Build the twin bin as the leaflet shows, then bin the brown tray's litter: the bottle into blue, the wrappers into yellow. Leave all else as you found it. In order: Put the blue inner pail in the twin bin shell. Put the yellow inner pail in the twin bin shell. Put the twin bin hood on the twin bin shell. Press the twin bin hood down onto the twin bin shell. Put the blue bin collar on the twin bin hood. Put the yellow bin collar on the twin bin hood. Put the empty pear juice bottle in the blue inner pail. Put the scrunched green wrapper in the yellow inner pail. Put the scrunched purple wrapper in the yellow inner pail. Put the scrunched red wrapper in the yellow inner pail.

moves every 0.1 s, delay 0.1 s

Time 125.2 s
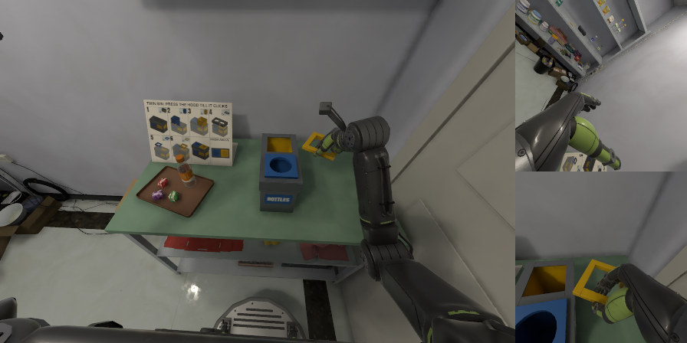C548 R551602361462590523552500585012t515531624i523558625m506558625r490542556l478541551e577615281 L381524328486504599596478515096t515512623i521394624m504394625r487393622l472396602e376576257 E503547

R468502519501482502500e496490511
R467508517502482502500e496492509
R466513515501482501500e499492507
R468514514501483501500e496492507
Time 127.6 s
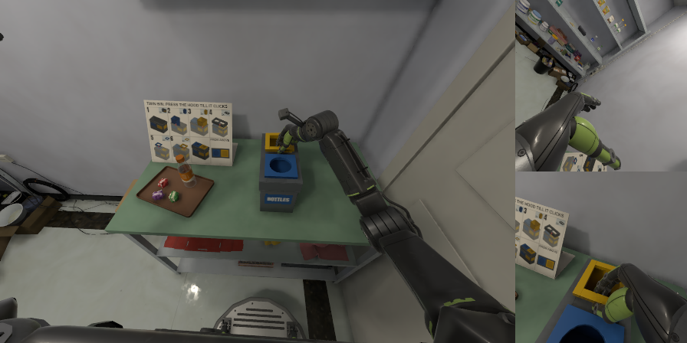C548 R521614376458591504506498600012t514530624i523558625m506558625r490542556l478541551e577604291 L381524328486504599596478515096t515512623i521394624m504394625r487393622l472396602e376576257 E503547

hold
R503501498
R501501499499500500500t499512496r500501499l500501499
R500501500498500499500
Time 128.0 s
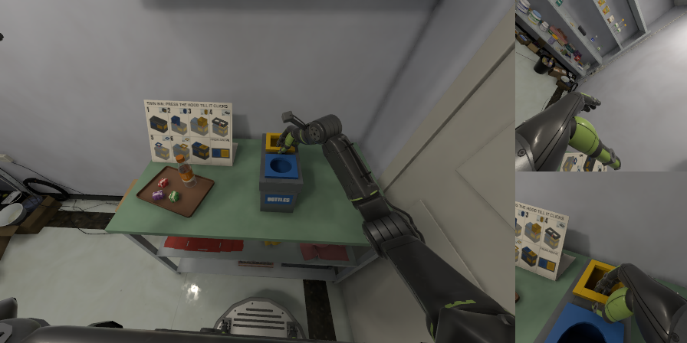C548 R522614375456589506506497600012t516532624i523559625m506559625r490542556l478541551e578606289 L381524328486504599596478515096t515512623i521394624m504394625r487393622l472396602e376576257 E503547

hold
hold
hold
hold
Lr500502500
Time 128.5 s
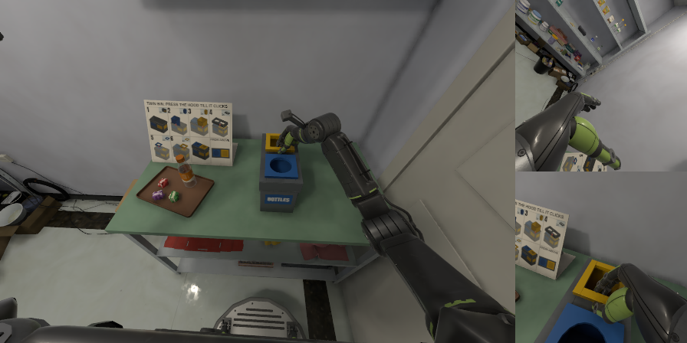C548 R522614376456590504506498600012t515531624i523559625m506559625r490543555l478542550e578605290 L381524328486504599596478515096t515512623i521394624m504394625r487393622l472396602e376576257 E503547

Li501500500m501500500r500520501l501508504
Li502500500m502500500r501551487l503537506
Li502500500r502562457l507561486
Lr502542447l506553460
Lr502515463l505526456
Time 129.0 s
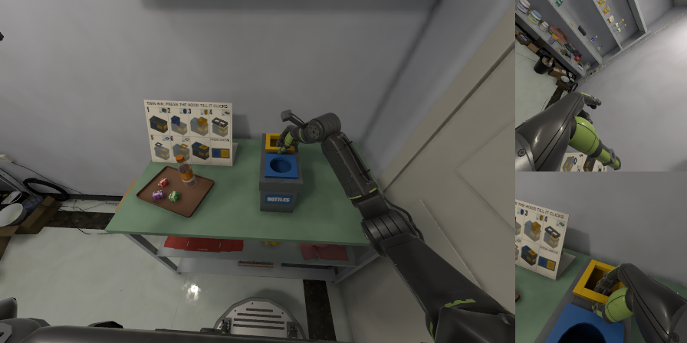C548 R522614376456590504506498600012t515531624i523559625m506559625r490543555l478542550e578605290 L381524328486504599596478515096t515512623i523395624m506394625r488446606l475435607e376576257 E503547

Lr501501487l501504474
Lr500500498l500500492
Rt499509497i500495498m500495498 L502500500500501500500t500495501i500507501m500506500r500499496l500499495
R501502499t500503499i500498499m500498499 L504508504499505502500t500488501i500515501m500512500
